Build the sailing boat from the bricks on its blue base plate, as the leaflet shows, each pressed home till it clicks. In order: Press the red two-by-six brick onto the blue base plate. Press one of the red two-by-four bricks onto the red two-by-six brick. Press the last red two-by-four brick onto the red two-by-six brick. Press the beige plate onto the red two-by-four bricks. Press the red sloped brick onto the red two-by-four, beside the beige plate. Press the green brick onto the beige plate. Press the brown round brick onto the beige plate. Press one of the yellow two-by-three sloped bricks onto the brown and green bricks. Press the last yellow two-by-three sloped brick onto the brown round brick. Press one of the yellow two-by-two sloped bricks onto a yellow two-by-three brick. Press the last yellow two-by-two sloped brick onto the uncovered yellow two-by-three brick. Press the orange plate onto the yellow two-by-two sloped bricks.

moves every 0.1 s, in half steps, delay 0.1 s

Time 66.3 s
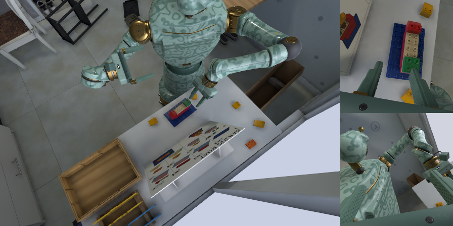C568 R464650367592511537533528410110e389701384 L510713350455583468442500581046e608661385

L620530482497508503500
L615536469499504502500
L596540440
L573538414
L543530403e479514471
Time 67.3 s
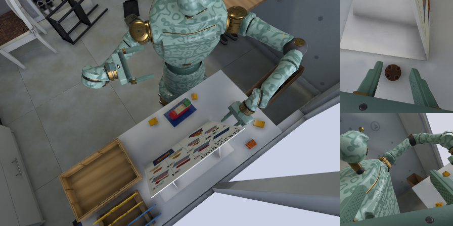C568 R464650367592511537533528410110e389701384 L550727322449581471449499586046e622674395

hold
hold
hold
hold
hold
L499512502500498500500
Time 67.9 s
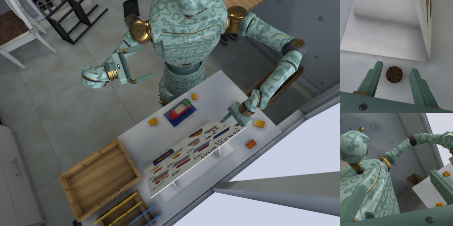C568 R464650367592511537533528410110e389701384 L549727322450581470449500586046e622675394

L499526502498496499500
L499530502
L501526503500498500500
L501516503
L499508502
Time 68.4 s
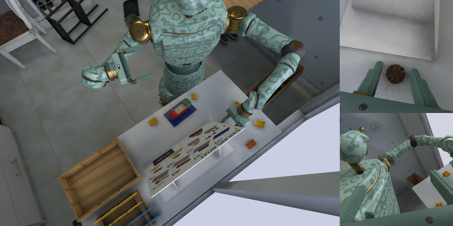C568 R464650367592511537533528410110e389701384 L549734322450581469447500585046e622677394

hold
L500500500
L502500501500500500460
L499498502500500500460
L499498502500500500462
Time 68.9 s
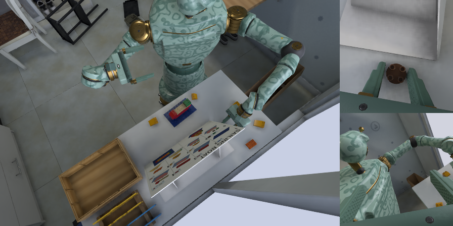C568 R464650367592511537533528410110e389701384 L549734322450581469447500585031e622678394

hold
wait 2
L500474500
L499450502
L498446516500498500500
L493458536500496500500
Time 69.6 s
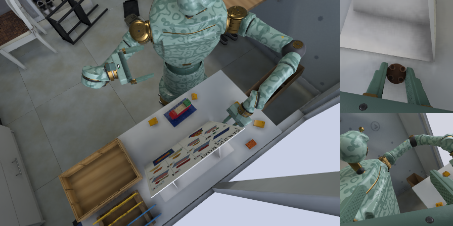C568 R464650367592511537533528410110e389701384 L549729322450581469447500585030e622676394

L480464565500492500500
L460466589500488500500
L431462591500488500500e500464506
L404458577500490500500
L383458548500492500500
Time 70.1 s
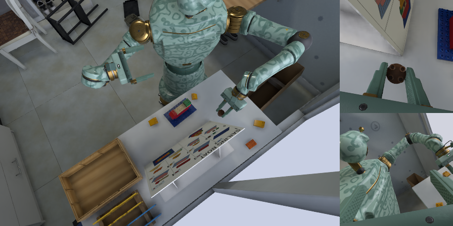C568 R464650368592511537533528410110e389701384 L541719339453581464440501580030e625669399

L373464520
L367476501e395472422
L369488495e388480430
L380496499e393488444
L397500506e404492459
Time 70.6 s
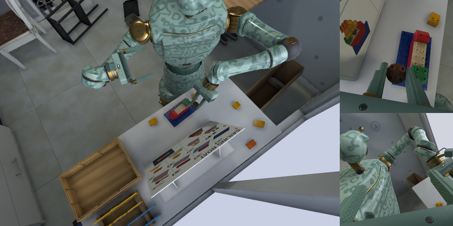C568 R464650367592511537533528410110e389701384 L511712345455581463437500578030e602660381

L431502508e436498476
L464506505
L488506504
L499506504
hold
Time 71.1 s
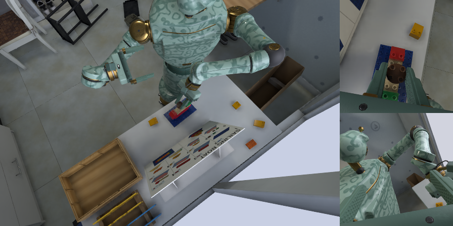C568 R464650367592511537533528410110e389701384 L491713346454581463437500578030e587660375

hold
hold
L500514500
L501528498
L501530498
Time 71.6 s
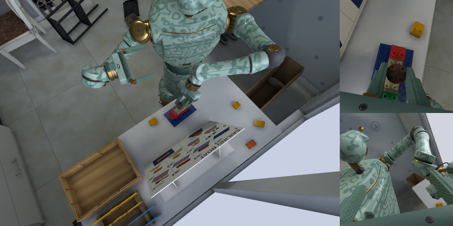C568 R464650367592511537533528410110e389701384 L491716346454581463437500578030e587661375

L500524500500502500500
L499518502
L499512502
L502510501502500501500
L502512501503500499500
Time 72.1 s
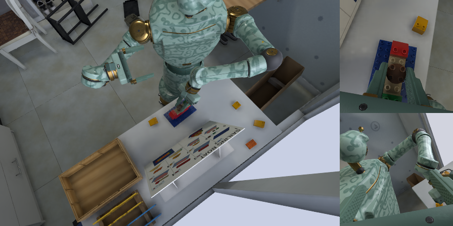C568 R464650367592511537533528410110e389701384 L491721346454581463438500578030e587665374

L502516501
L502520501503498497500
L502516501
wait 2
L502508501501500498500
L500502500500500500516
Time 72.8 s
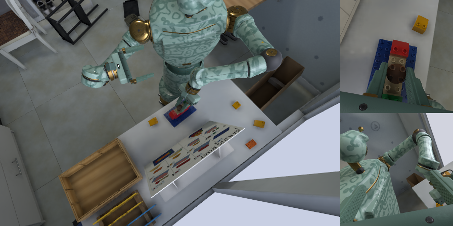C568 R464650368592511537533528410110e389701384 L491722346454581464438499578030e587666374

L500500500
hold
hold
hold
hold
L499476502
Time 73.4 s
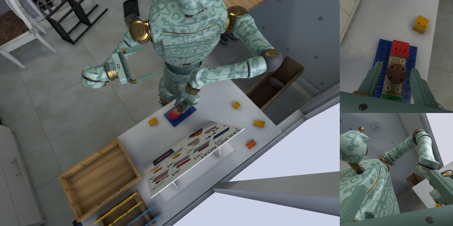C568 R464650367592511537533528410110e389701384 L491722345454581464438499578046e587666374

L502456501
L512456496500492500500
L528468489500482500500
L554480482500466500500
L580490475500450500500
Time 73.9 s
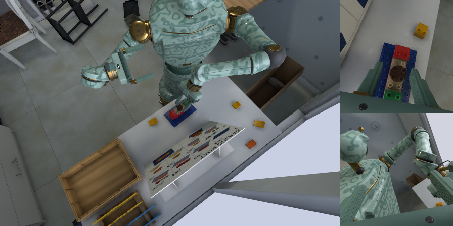C568 R464650367592511537533528410110e389701384 L494714344456581461433499574046e589661376

L598496477500440500500e538474523
L607500483498434499500
L612504493499432497500
L613508500501432498500
L614512505501432498500
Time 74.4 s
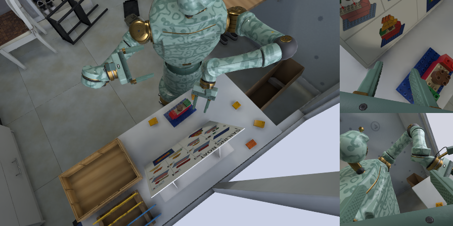C568 R464650367592511537533528410110e389701384 L519713339482581444405499530046e599655381

L613516507501432498500
L613520507499430497500
L613522507499430497500e518492515
L614524503501432498500
L613524500501432498500
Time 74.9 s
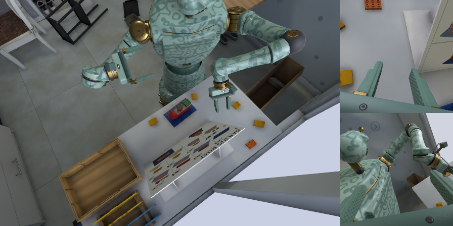C568 R464650367592511537533528410110e389701384 L549718340518581444405499468046e607654387

L612524491501432498500
L611522482501432498500
L609518473501432498500
L603516464499436497500
L590512455499450497500
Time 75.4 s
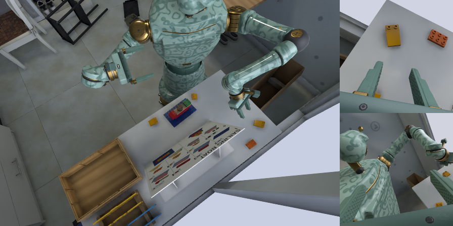C568 R464650367592511537533528410110e389701384 L578724337547581466441500419046e612657389

L575510456501464498500
L549508467500480500500
L527508480498492499500
L512506492
L503504499
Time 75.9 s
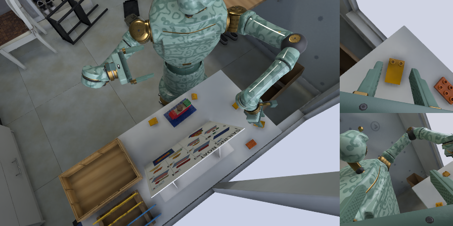C568 R464650367592511537533528410110e389701384 L595727327555581481467500406046e612661388

L500502500
hold
hold
hold
L499514502
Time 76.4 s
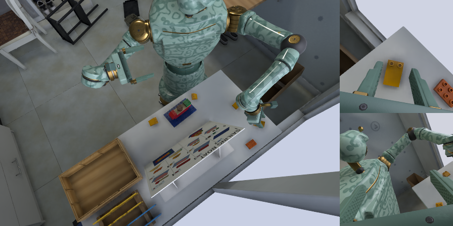C568 R464650367592511537533528410110e389701384 L596727327556581480467500406046e612661388

L499528502
L499532502
L499526502
L501516503
L501508503
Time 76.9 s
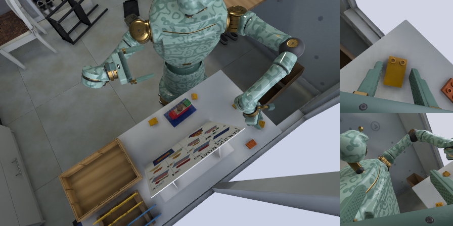C568 R464650367592511537533528410110e389701384 L595734327556581480467500406046e612665387

hold
hold
L500498500502500501460
L500498500502500501460
L500498500500500500460
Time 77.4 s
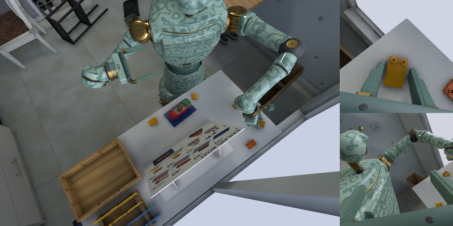C568 R464650367592511537533528410110e389701384 L596735327555581481467500406031e612666387

hold
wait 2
L499474502
L497450501500502500500
L488448504500508500500
L474460507500516500500
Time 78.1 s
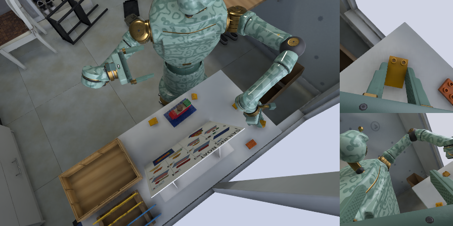C568 R464650367592511537533528410110e389701384 L595730327555581480466500406030e612663388

L448472512500534500500
L423478518500550500500
L407480525500560500500
L401476524502564501500e496476505
L396472525502566501500
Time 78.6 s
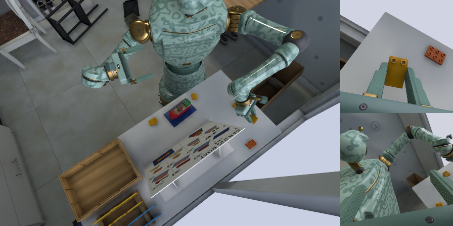C568 R464650367592511537533528410110e389701384 L580722331546581462436500423030e613657389

L396470525502568501500
L396468525499568502500
L398468526501566503500
L397472523501566503500
L397474523502568501500
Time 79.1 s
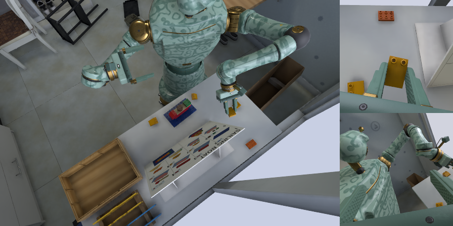C568 R464650367592511537533528410110e389701384 L555715337519581444405501468030e611653390

L397480523500568500500e486496491
L395484524499568502500
L395490524501568503500
L396498525501568503500
L396500525501566503500
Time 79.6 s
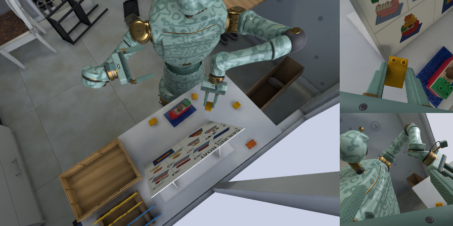C568 R464650367592511537533528410110e389701384 L525709343481581445406501535030e606653386

L399500524501562503500
L406500522501552503500e457512473
L418500518499538502500
L444502513499520502500
L469506508500508500500
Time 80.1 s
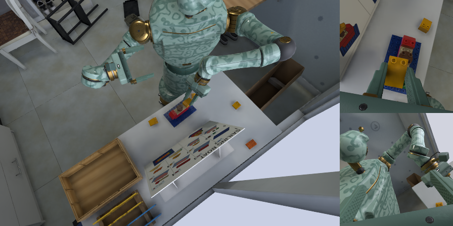C568 R464650367592511537533528410110e389701384 L500710349456581461434500576030e596656379

L489506502
L497506501
hold
hold
hold
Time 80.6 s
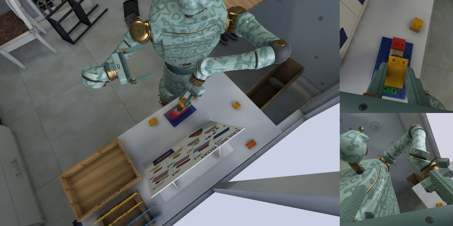C568 R464650367592511537533528410110e389701384 L496711350455581463437500578030e592657378

L501508498499500502500
L501518498501502503500
L501520498
L500516500500500500500
L499512502
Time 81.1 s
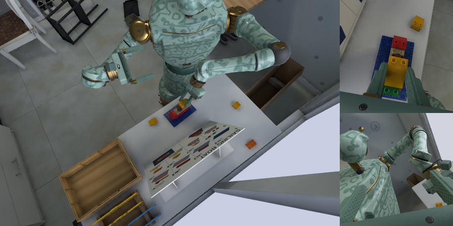C568 R464650367592511537533528410110e389701384 L497714350453581464438499578030e593660377

L499510502
L502512501
L502516501503500499500
L502520501504500495500
L502520501504500495500
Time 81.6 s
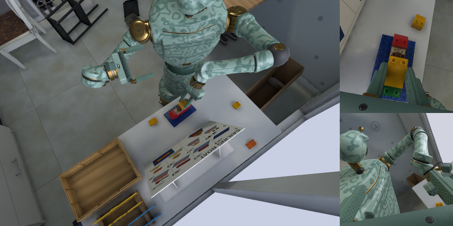C568 R464650368592511537533528410110e389701384 L496717350453580463438499578030e593662377

L503520499
hold
hold
L500510500503500499500
L500502500500500500516
L500500500
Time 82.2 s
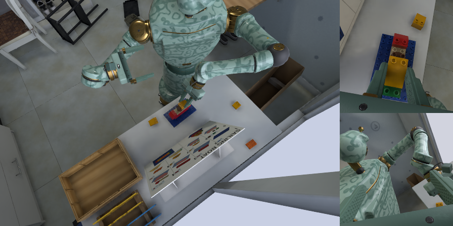C568 R464650368592511537533528410110e389701384 L496717350453580463438500578030e593662377

hold
hold
hold
hold
L499476502
L497456501
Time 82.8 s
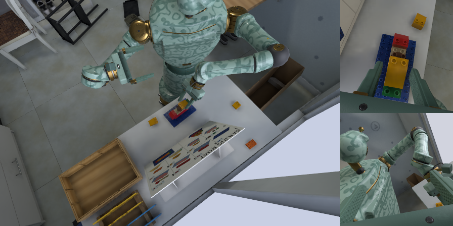C568 R464650367592511537533528410110e389701384 L496717350454581463438500578046e593662377

L491456496500502500500
L478470491500504500500
L451484482499510502500e457490488
L429496473499514502500e441504480
L416520468499516502500e426524474
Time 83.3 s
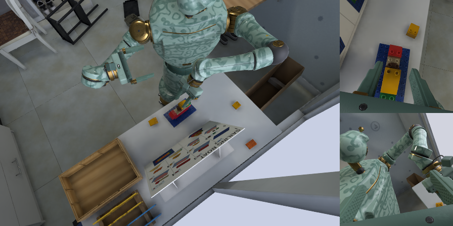C568 R464650367592511537533528410110e389701384 L491708347452580465441500580046e588657376

L410544466497518503500
L409562463497518503500
L411568464497518503500
L416558468499514502500
L427540472499510502500
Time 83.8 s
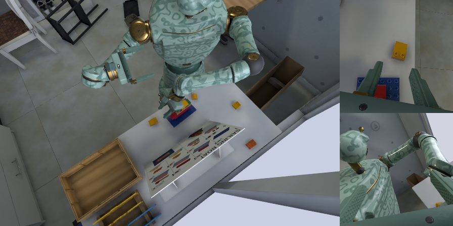C568 R464650367592511537533528410110e389701384 L468720338446579472454500589046e567668370

L451524483
L474514490497502501500
L491508496
L498506499
hold
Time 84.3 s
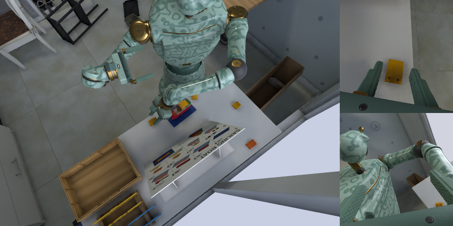C568 R464650367592511537533528410110e389701384 L456727333444579475459500591046e555675370

hold
hold
L501512503
L501526503
L499530502
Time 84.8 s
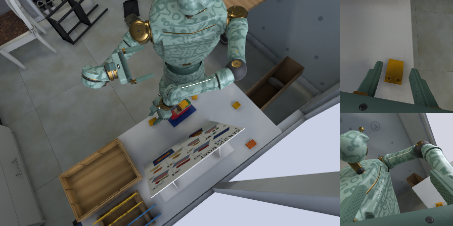C568 R464650367592511537533528410110e389701384 L456728333444579475458500591046e555676370

L500524500
L500516500
L499508502
L499502502
hold
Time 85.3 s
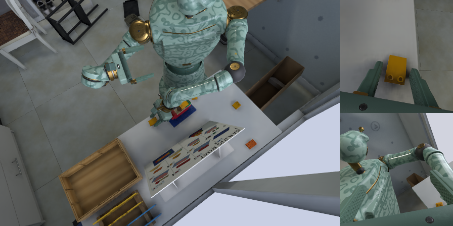C568 R464650367592511537533528410110e389701384 L456734333444579475458500591046e554679370

L502500501500500500460
L502500501500500500460
L499498502500500500460
L499498502500500500490
L500498500499500502490
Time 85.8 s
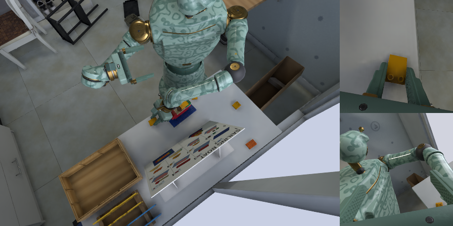C568 R464650367592511537533528410110e389701384 L456734333444579475458500591030e554679370

L502498501499500502490
hold
hold
hold
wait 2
L499474502
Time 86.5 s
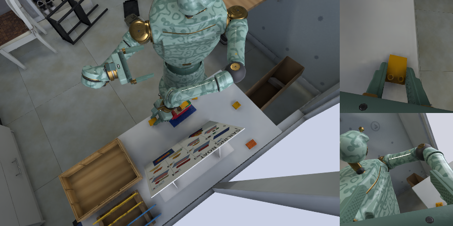C568 R464650367592511537533528410110e389701384 L456734333443578475458500591030e555680370

L502450501
L511446504501496498500
L525452507501492498500
L548440514500486500500
L572426523500482500500
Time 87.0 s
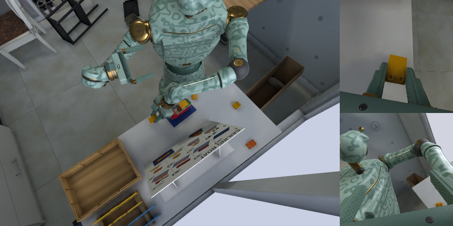C568 R464650367592511537533528410110e389701384 L458725334444579474457500590030e558673370

L587422529500478500500
L592430528501476498500
L586458526501480498500
L574486524501486498500
L552504515
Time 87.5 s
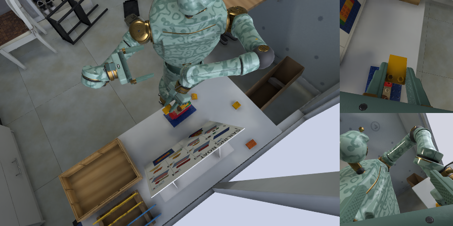C568 R464650367592511537533528410110e389701384 L480707341451579463440500580030e578658373

L529508509
L511508504
L503506503
hold
hold
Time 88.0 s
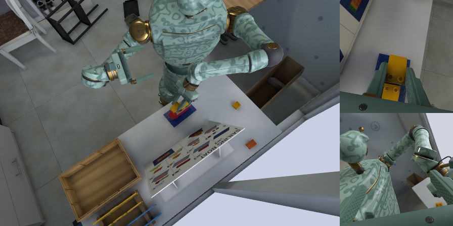C568 R464650367592511537533528410110e389701384 L488709343452579462438500578030e585658375

hold
L500514500
L500530500
L501532503501502503500e503516497
L504524506
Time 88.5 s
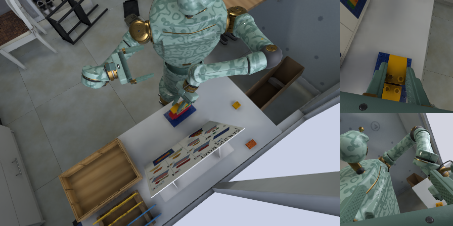C568 R464650367592511537533528410110e389701384 L488712343452579462438500578030e585660374

L504514506500500500500
L501512503
L500512500
L500514500503500499500
L500518500
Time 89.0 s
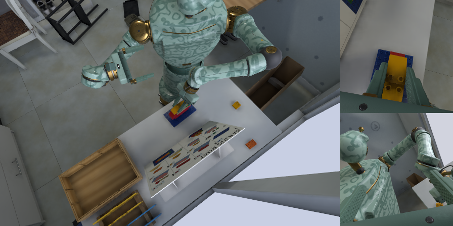C568 R464650368592511537533528410110e389701384 L488717343451579462438500579030e585662374

L500518500
L501520498
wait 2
L500510500
L500502500500500500515
L500500500
